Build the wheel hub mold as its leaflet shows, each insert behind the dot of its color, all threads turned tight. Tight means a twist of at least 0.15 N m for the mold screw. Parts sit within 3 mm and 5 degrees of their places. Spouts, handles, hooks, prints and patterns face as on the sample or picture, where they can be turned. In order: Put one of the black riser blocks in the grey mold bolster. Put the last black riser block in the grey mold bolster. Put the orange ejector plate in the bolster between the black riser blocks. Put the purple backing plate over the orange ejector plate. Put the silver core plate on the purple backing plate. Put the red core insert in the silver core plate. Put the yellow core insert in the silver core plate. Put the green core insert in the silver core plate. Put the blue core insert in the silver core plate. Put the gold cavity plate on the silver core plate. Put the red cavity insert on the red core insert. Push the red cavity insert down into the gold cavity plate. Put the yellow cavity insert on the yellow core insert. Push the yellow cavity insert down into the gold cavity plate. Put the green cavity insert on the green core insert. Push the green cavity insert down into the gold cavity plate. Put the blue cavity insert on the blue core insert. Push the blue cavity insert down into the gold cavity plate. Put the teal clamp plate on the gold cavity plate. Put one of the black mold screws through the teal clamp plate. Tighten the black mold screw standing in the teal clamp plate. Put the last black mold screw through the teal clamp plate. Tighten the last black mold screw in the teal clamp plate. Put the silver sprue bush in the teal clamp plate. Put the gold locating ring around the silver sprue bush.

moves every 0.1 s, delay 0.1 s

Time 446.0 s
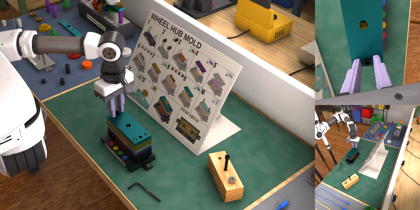C541 R470725502501600501436501423022e379670501

R500500500500447500500
R500500500500446500500e500490498
R500500500500446499500
R500500500499446500500
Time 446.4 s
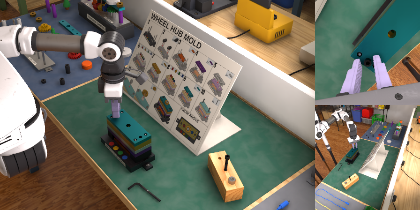C541 R470725502501600501509501400022e379665500

R500500500499446500500
R500500500500446500500
R500500500500446500500
R500500500500446500500
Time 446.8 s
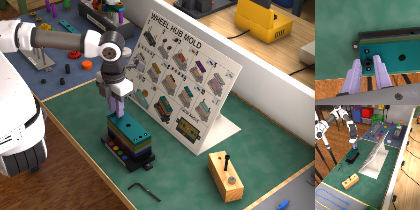C541 R470725502501600500577500436022e379659499

R500500500500446500500e501487496
R500500500500446500500
R500500500500446500500e500500500
R500499500500446500500e499504501
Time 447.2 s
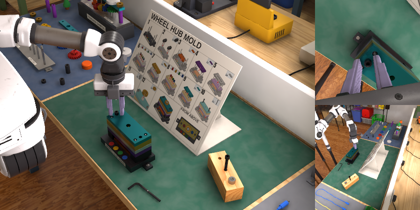C541 R470725502501600501599499510022e379653497

R500500500500447500500
R500500500500448500500e502488497
R500500500500457500500e500502501
R500500500499471500478e498510503
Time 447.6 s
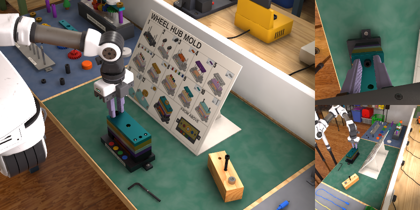C541 R470725502501600501565499576022e380652497

R500500500499494500500
R500500500500516500500
R500500500501536500500
R500500500501548500500
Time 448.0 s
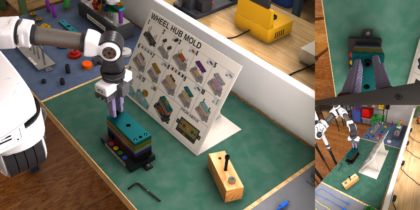C541 R470725502501600500566499575013e379655498

R500500500500553500500e498516504
R500500500500554500500
R500500500500554500500
R499500500500554500500
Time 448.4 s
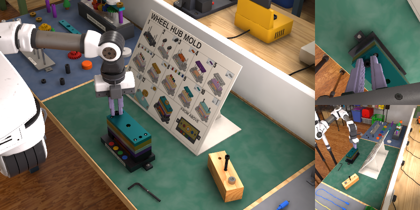C541 R470725502501600500600499508012e379661499

R499500500500554500500
R499500500500554500500e499515503
R499500500500554500500
R499500500500554500500
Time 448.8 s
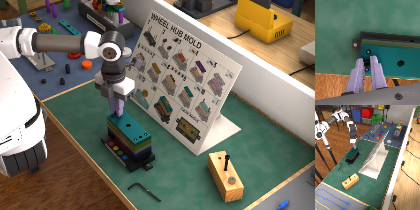C541 R470725502501600500576499435012e379667501

R499499500500554500500
R498499500500553500500
R498499500501553500500
R498499501501554500500
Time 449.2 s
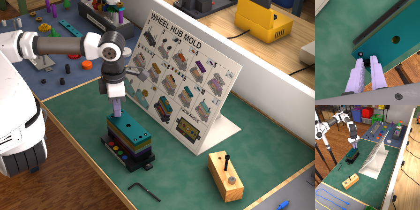C541 R470725501501600500508500400012e379672502

R498499501500554500500
R498499501500554501500e501512502
R498499501501554501500
R498499502501554500500
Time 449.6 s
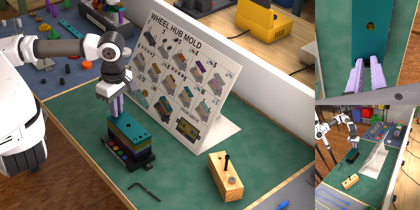C541 R470725501501600500434501424012e379676502

R498499502501554500500
R499499502501553500500
R499499502501553500500e499491499
R499499502501554500500
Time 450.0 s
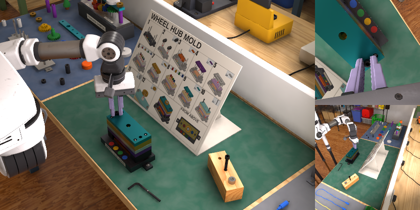C541 R470725501501600500400501493012e379680502

R499499502501554500500
R499499502501554500500
R499499502501554500500
R500499502501552500500
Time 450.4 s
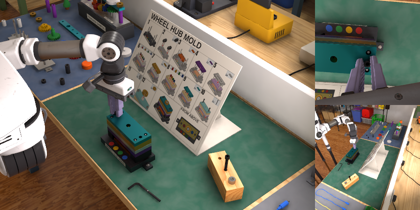C541 R470725501501600500425501566012e379680502

R500499502501542500500
R500499502501531499500
R500499502501517499500
hold
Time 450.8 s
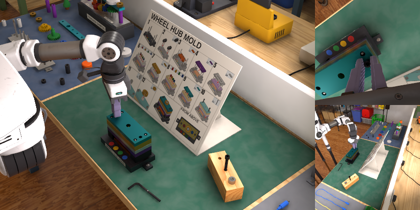C541 R470725501501600500472501596012e380682503

hold
R500500500500500500500
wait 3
R500499501501488500510
R500499501501475500500
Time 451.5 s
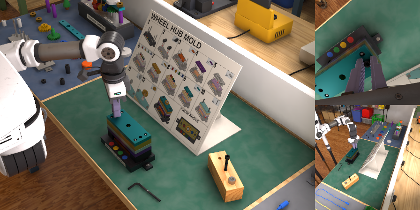C541 R470725501501600500474501597012e380682503

R500499501500462500500
R500499501500452500500
R500500500500447500500
R500500500500446500500
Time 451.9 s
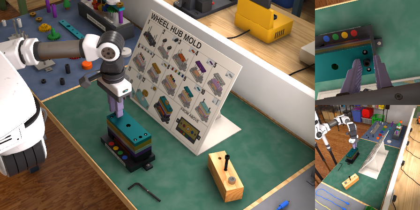C541 R470725502501600501430500571022e379680502

R500500500500446500500
R500500500499446500500
R500500500499447500500
R500500500500447500500e499493499
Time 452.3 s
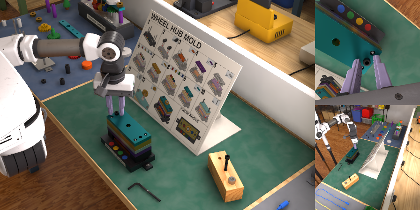C541 R470725502501600501400501500022e379675502

R500500500500446500500
R500500500500446500500
R500500500500446500500
R500500500500446500500
